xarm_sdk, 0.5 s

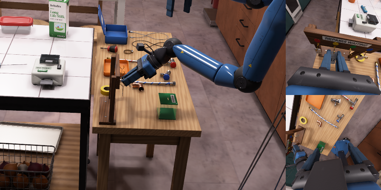R 633 79 370, 0 0 -100, 0 -100 0, 94. L 577 398 162, 48 58 -66, 77 -64 0, 20. Camera -624 1526 1006, 61 -63 -48, -68 -73 9
right.set_servo_cartesian([633.3, 78.7, 370.2, -179.9, -0.2, 0.0])
right.set_gripper_position(850)
left.set_servo_cartesian([577.1, 398.2, 161.8, -179.8, -48.4, 50.3])
left.set_gripper_position(177)

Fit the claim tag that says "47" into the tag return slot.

right.set_servo_cartesian([633.5, 78.7, 370.0, -179.9, -0.2, 0.0])
left.set_servo_cartesian([575.3, 396.3, 166.0, -180.3, -29.7, 50.4])
left.set_gripper_position(123)
